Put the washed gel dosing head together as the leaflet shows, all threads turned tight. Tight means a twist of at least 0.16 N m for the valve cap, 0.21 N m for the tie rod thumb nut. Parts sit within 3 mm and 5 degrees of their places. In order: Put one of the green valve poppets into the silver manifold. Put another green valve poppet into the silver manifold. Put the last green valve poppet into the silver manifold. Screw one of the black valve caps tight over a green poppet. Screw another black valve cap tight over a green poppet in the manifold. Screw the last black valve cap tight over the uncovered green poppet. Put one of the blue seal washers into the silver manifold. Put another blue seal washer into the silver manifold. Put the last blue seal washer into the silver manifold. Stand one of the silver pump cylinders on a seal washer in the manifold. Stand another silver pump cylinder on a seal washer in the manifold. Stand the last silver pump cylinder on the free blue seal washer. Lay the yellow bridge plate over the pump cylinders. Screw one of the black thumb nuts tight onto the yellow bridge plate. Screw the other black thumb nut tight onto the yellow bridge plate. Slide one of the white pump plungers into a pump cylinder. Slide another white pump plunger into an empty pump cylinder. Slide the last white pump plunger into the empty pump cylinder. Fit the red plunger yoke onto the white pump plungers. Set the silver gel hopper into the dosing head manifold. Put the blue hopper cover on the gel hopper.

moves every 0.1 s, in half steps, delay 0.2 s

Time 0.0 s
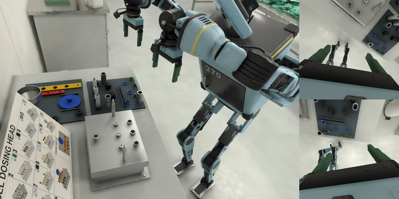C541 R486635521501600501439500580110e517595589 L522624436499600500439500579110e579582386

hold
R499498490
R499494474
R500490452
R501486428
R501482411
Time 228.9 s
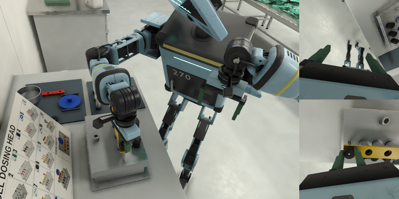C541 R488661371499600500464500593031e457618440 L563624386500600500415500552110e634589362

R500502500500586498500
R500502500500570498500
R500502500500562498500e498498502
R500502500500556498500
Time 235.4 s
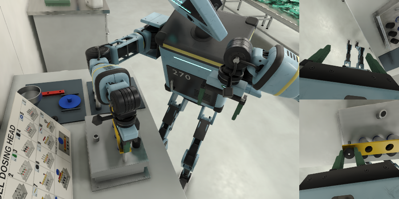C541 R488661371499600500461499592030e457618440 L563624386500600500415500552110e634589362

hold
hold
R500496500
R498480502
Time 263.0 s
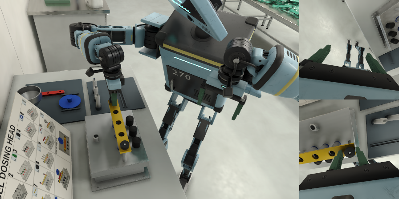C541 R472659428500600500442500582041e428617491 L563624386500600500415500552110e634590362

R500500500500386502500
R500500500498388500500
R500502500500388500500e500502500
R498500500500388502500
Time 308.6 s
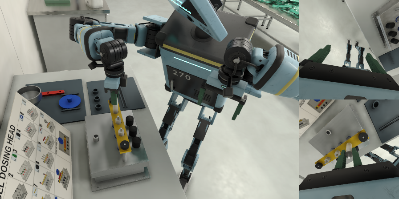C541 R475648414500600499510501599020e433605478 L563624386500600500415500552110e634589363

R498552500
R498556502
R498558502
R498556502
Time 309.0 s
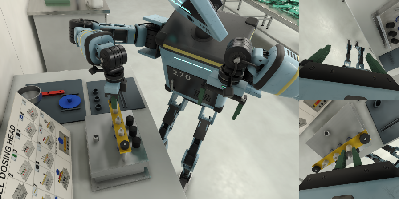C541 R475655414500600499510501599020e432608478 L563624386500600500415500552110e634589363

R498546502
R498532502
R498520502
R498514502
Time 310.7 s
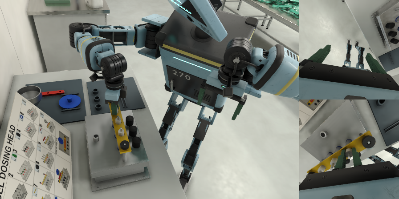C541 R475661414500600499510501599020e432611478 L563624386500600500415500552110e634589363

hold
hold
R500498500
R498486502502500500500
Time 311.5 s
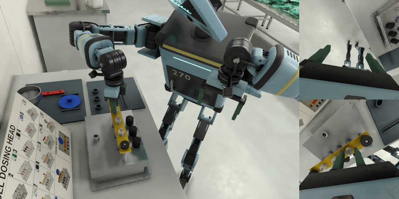C541 R474653415500600500510500600030e432608479 L563624386500600500415500552110e634589363

R429452553500490500500
R415484562500490500500e483506589
R413506563500490500503e486512591
R413524563500490500500e490522592
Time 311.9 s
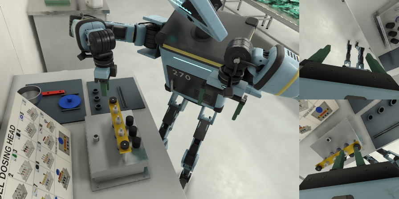C541 R460642425500600500504500600030e429606493 L563624386500600500415500552110e634589363

R413532561500490502500e495524588
R413540561502490502500
R415540562502490502500
R418542560500490500500
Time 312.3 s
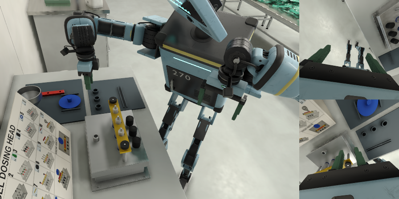C541 R442649438500600500496500600033e428611513 L563624386500600500415500552110e634589363

R418540560500490500500
R418542560500490502500
R416542560500490502500
R416542560500488502500
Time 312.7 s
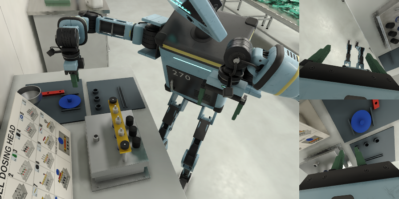C541 R422659453500600500487500599033e430616528 L563624386500600500415500552110e634589363

R418542560500488502503
R420544558500490500500
R420546558500490500500
R422552559500490502500
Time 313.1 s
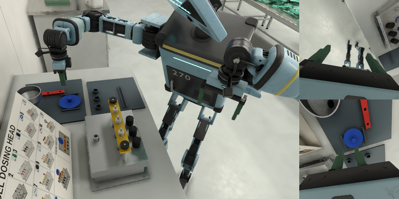C541 R406667464501600500480500598036e433618537 L563624386500600500415500552110e634589363

R424558555500490502500
R429566549502490502500
R438572542502490502500
R458570529
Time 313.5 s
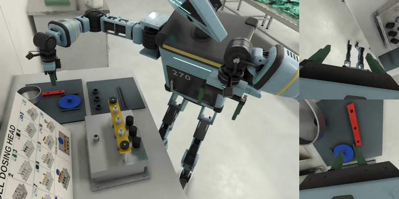C541 R390679476501600500473500596036e435619539 L563624386500600500415500552110e634589363

R476562517
R489542507
R498526502
R500514500
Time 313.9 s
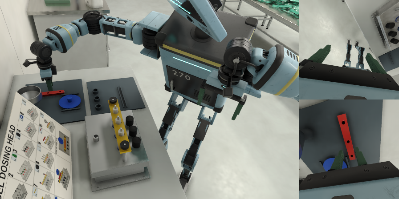C541 R384692481500600500470500595036e434621538 L563624386500600500415500552110e634589363

R500508498
R500504498500498500500
hold
hold
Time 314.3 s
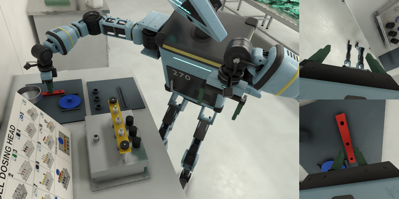C541 R384695481500600500470500595036e434622537 L563624386500600500415500552110e634589363

R500502500
R502514500
R502526500
R502528498
R500522500
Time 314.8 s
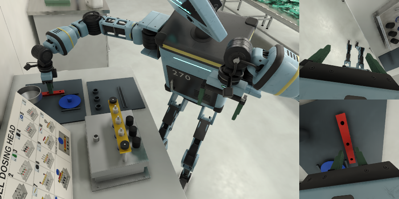C541 R384697481500600500469500595036e433622537 L563624386500600500415500552110e634589363

R500510500
hold
hold
R500500500500500500479
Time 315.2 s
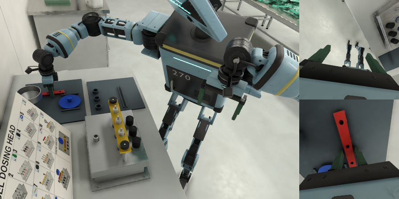C541 R384700481500600500469500595036e433623536 L563624386500600500415500552110e634589363

hold
hold
hold
hold
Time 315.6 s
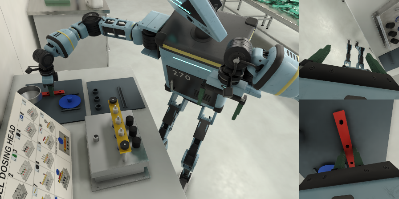C541 R384700481500600500469500595024e433623536 L563624386500600500415500552110e634589363

hold
R500480500
R502456500
R504426499
R507404495498498500500
R511394491500484500500
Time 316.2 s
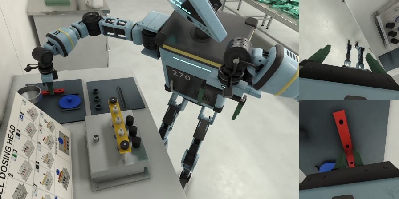C541 R385694481500600500469500595024e434621538 L563624386500600500415500552110e634589363

R518394486500472500500
R529398476500466500500
R541404467500464500500
R556424455500464500500
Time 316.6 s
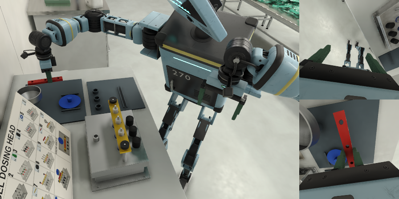C541 R387672478500600500457500590024e435618540 L563624386500600500415500552110e634589363

R570444442500464500500
R581464436500464500500
R583478432500464500500
R586484430500464498500e485494462
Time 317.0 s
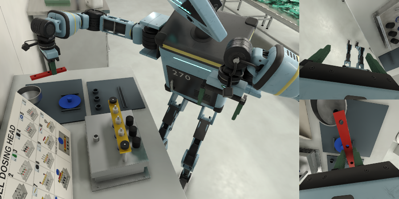C541 R403656466499600500431500573024e433618536 L563624386500600500415500552110e634589363

R586484430500464498500e484492454
R586484430500464500500e485492446
R586486430500464500500e484494435
R586482430500464500500e487492432
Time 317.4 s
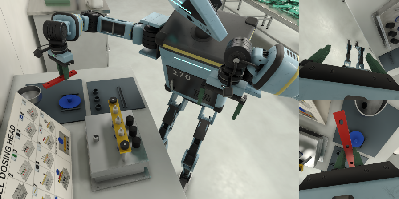C541 R419653453500600500416500554024e430616526 L563624386500600500415500552110e634589363

R588484431500464498500e489490426
R586482428498464500500
R586486430498464500500
R586486430500464500500
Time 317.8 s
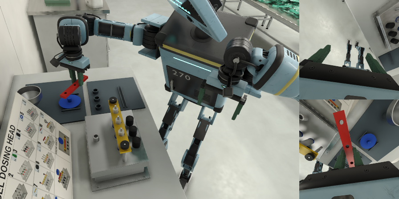C541 R439649436500600500404500527024e427614510 L563624386500600500415500552110e634588363

R586482430500464500500
R586482430500464498500e514480403
R586484430500464498500e519466414
R586488430498464500500e528464411
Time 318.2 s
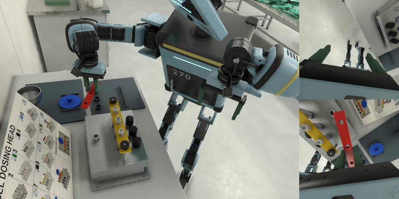C541 R458646421500600500400500500024e429612489 L563624386500600500415500552110e634589363

R583494432498466500500
R567512446500472500500
R547524462498482500500
R525528481498490500500
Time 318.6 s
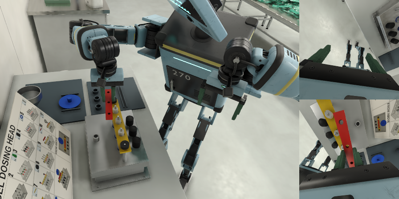C541 R474644408500600501403500478024e435608471 L563624386500600500415500552110e634589363

R507524495
R500516500
R498510500
hold
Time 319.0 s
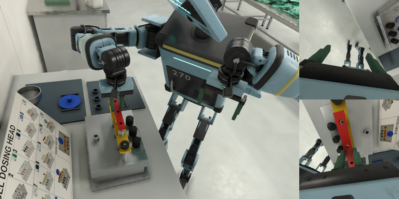C541 R478650405500600500404500471024e436610468 L563624386500600500415500552110e634589363

hold
hold
R502500500
R504502499
R504504497
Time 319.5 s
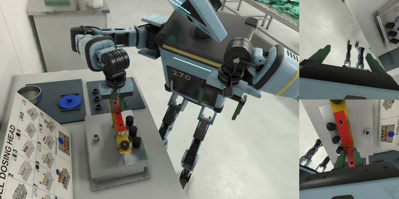C541 R478651405500600500404500471024e436611468 L563624386500600500415500552110e634589363

R502508498
R500510500
R500510500
R500510500
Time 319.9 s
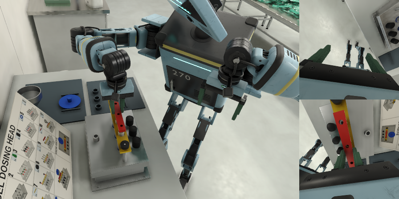C541 R479652404500600500404500471024e436611468 L563624386500600500415500552110e634589363

R500510500
R500510500
R500510500
R500512500
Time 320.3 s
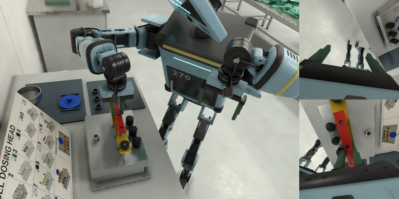C541 R479654404500600500404500471024e436613468 L563624386500600500415500552110e634589363

R500512500
R500510500
hold
hold
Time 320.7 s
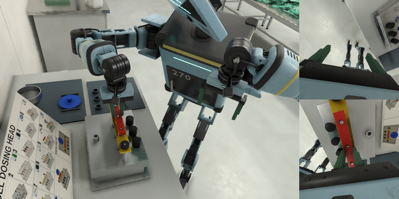C541 R479656404500600500404500471024e436613468 L563624386500600500415500552110e634589363

hold
R500500500
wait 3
R500500500500500500510
hold
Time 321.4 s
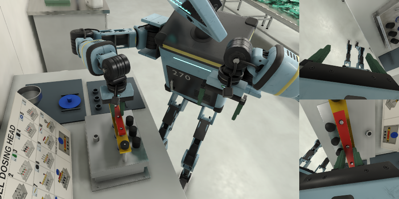C541 R479656404500600500404500471024e436613468 L563624386500600500415500552110e634589363

hold
hold
R498496500
R494484501
R479474509
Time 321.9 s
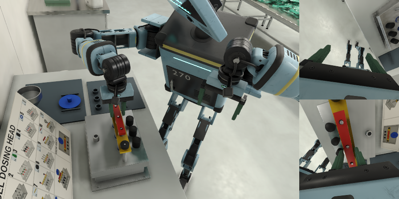C541 R479655404500600500404500471034e436613468 L563624386500600500415500552110e634589363

R445472523
R415478533500500500509
R400486540
R398496541500500500512e476502576
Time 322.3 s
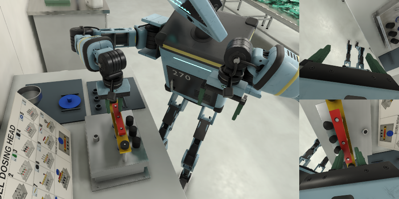C541 R470651407500600500404500471034e433612476 L563624386500600500415500552110e634589363

R398500541e480502574
R398502541500500502510e485506567
R396504541e490504559
R396506541500500500509
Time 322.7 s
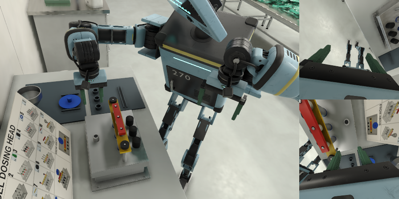C541 R449650416500600500404500471059e428613491 L563624386500600500415500552110e634589363

R398506539
R398510539500500502510
R400506540500500502500
R400506542500500500510
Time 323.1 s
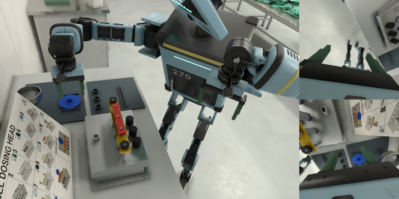C541 R426651425501600500404501471078e427614501 L563624386500600500415500552110e634588363

R398506541
R398508539500500502509
R398512539e499494506
R398518541500500502510
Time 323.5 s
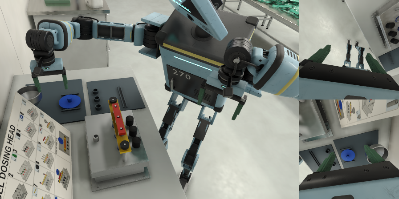C541 R404652434501600500404501471098e427615506 L563624386500600500415500552110e634588363

R400524540
R411532535
R434542524
R458542515
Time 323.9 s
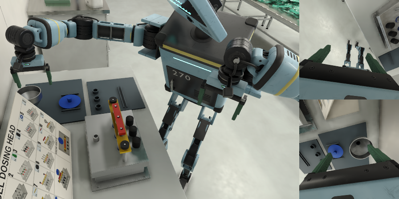C541 R383656443501600500404501471110e427616504 L563624386500600500415500552110e634589363

R481534504
R494522501
R500514500
hold
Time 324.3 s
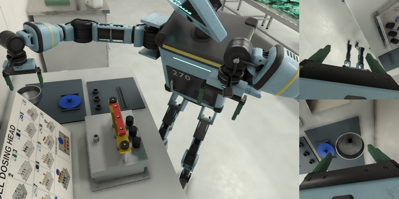C541 R375664445501600500404500471110e427618502 L563624386500600500415500552110e634589363

R500502498
hold
hold
hold
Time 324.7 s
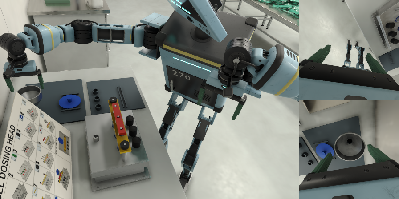C541 R375666445500600500404500471110e427618502 L563624386500600500415500552110e634589363

R498504500500486500500
R496512498500474500500
R496528498500480502500
R498542500
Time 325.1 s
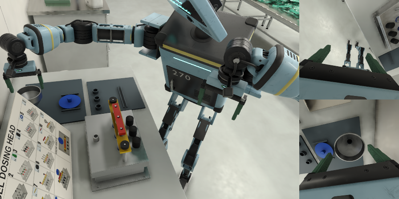C541 R375667445500600500408500462110e427619502 L563624386500600500415500552110e634589363

R500538502
R500526500
R500512500500500500500
hold
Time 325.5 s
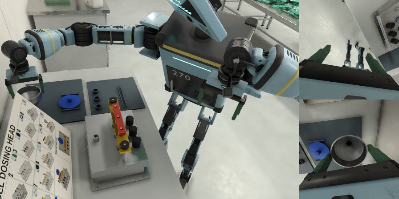C541 R375674445500600500409500459110e427622502 L563624386500600500415500552110e634589363

hold
R500500500500500500484
hold
hold
hold
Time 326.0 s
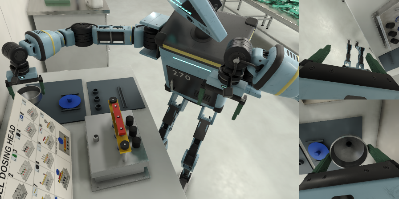C541 R375675445500600500409500459103e427622502 L563624386500600500415500552110e634589363

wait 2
R500480500
R502454498e500476500
R507420495
R515398492
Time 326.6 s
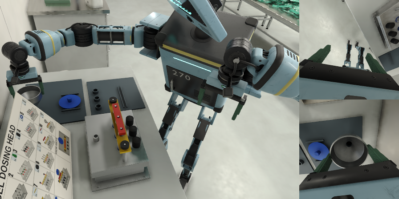C541 R374673445500600500409500459103e427620502 L563624386500600500415500552110e634589363

R533396480
R550404468
R568424458
R581442450e501478490
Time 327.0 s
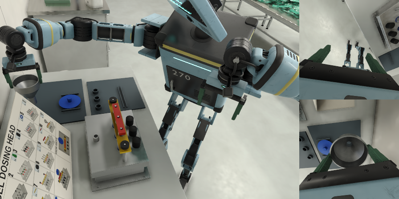C541 R379653442500600500409500459103e427613501 L563624386500600500415500552110e634589363

R590462445500498498500e502484484
R594472440e503492476
R594484440e503498474
R594492440e504496468
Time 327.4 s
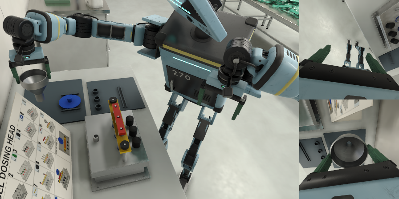C541 R397642431500600500409500459103e428610498 L563624386500600500415500552110e634589363

R596494440e505496460
R598494440e507496459
R598496440e510494453
R597496438e513484445
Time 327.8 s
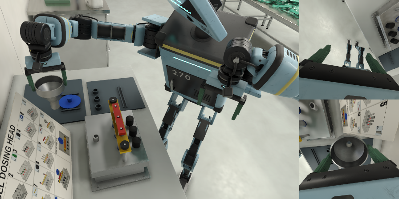C541 R417640418500600500409500459103e429609490 L563624386500600500415500552110e634589363

R596498440e517478446
R596502442e520486442
R594500440500500500500e524490439
R592514443e527498435
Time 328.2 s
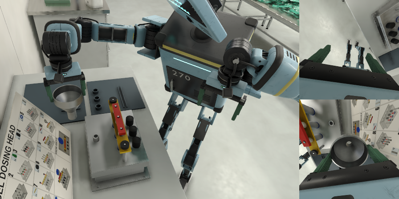C541 R438641405500600500409500459103e432606478 L563624386500600500415500552110e634589363

R577516451e525500445
R557524465e517508464
R531524482e508508481
R508524497e501512496
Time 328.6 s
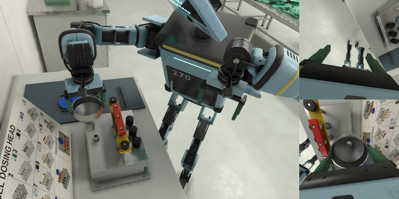C541 R456644394499600500409499459103e437606467 L563624385500600500415500552110e634589363

R500508500e498506504
R500510502e498508504
R500502500
hold
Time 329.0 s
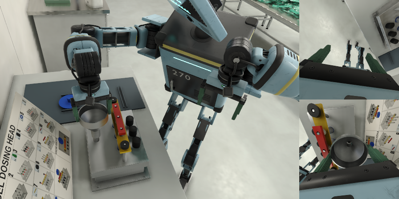C541 R459649393500600500409500459103e437609466 L563624386500600500415500552110e634589363

hold
hold
hold
R498498500
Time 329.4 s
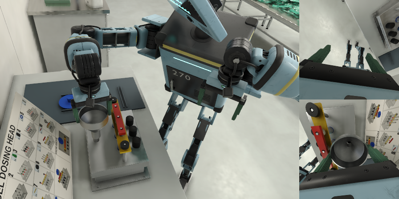C541 R459649393500600500409500459103e437608466 L563624386500600500415500552110e634589363

R496500501
R496504501
R500506500
R502506500
R500506500
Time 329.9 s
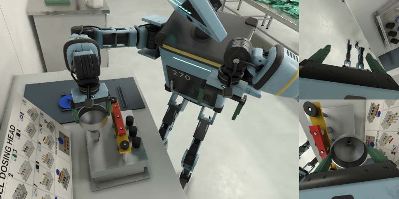C541 R458650393500600500409500459103e437609466 L563624386500600500415500552110e634589363

R500508500
R500506500
R500506500
R500506500
